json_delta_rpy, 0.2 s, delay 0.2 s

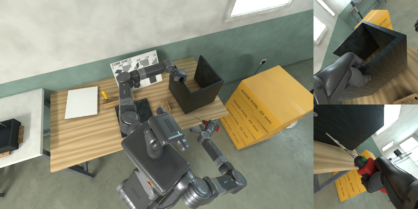R 526 -54 841, 48 -11 -87, 85 31 43, 0, tips 18 38 119, 20 50 121, 5 43 119, -11 46 119, -28 60 109. L 551 319 1025, 0 0 -100, -90 44 0, 8, tips 14 -31 124, 20 -55 125, 2 -53 124, -13 -51 121, -27 -50 109. Base. Camera -120 -148 2033, 34 38 -86, 73 -68 -2

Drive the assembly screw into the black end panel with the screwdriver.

{"right": {"position": {"x": -18.1, "y": 4.7, "z": -9.1}, "rotation": {"roll": 2.1, "pitch": 5.3, "yaw": -5.4}}, "left": {"position": {"x": -0.1, "y": 0.1, "z": -1.0}, "rotation": {"roll": 0.0, "pitch": -0.4, "yaw": 0.1}, "grip": 0.00}}
